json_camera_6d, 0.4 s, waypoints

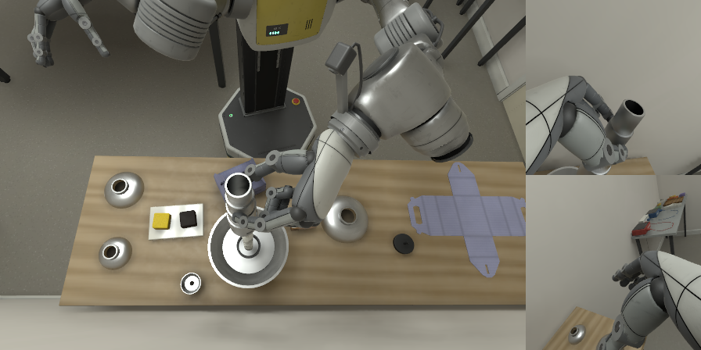R -402 -255 593, 16 95 26, -98 19 -10, 104, tips 9 -10 133, 25 112 135, 7 113 135, -11 113 131. L -26 32 370, -86 19 47, 0 -93 36, 19, tips 15 -26 134, 17 -73 135, 7 -48 68, -11 -46 60. Camera 845, 4 -36 -93
{"right": {"position": [-0.402, -0.255, 0.593], "rotation": [0.149, 0.240, -0.959, -0.976, 0.192, -0.103], "gripper": 0.104, "thumb": [0.009, -0.010, 0.133], "index": [0.025, 0.112, 0.135], "middle": [0.007, 0.113, 0.135], "ring": [-0.011, 0.113, 0.131]}, "left": {"position": [-0.026, 0.032, 0.370], "rotation": [-0.508, -0.309, -0.804, -0.003, -0.933, 0.360], "gripper": 0.019, "thumb": [0.015, -0.026, 0.134], "index": [0.017, -0.073, 0.135], "middle": [0.007, -0.048, 0.068], "ring": [-0.011, -0.046, 0.060]}}

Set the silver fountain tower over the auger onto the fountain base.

{"right": {"position": [-0.402, -0.255, 0.593], "rotation": [0.150, 0.239, -0.960, -0.976, 0.192, -0.104], "gripper": 0.104, "thumb": [0.009, -0.010, 0.133], "index": [0.025, 0.112, 0.135], "middle": [0.007, 0.113, 0.135], "ring": [-0.011, 0.113, 0.131]}, "left": {"position": [-0.019, 0.048, 0.372], "rotation": [-0.508, -0.309, -0.804, -0.010, -0.931, 0.365], "gripper": 0.004, "thumb": [0.017, -0.047, 0.128], "index": [0.019, -0.053, 0.129], "middle": [0.007, -0.048, 0.068], "ring": [-0.011, -0.046, 0.060]}}
